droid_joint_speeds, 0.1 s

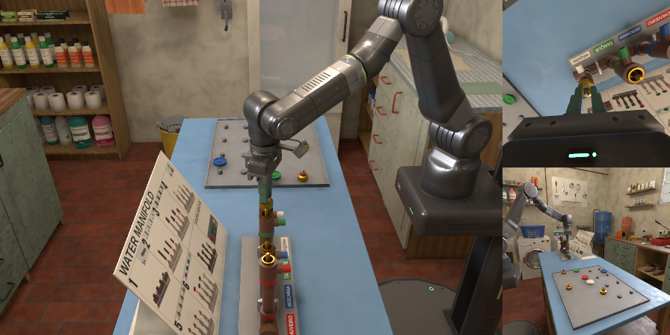R joints -27 43 71 0 67 -132, 594 202 175, 0 0 -100, 35 94 0, 17. Torso joints 496. Base. Camera 602 1077 791, 2 -85 -52, -100 -1 -3

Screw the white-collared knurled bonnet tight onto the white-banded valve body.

[0.00, 0.05, 0.03, 0.00, -0.08, 0.00, 1.00, 0.000, 0.000, 0.000, 0.00]
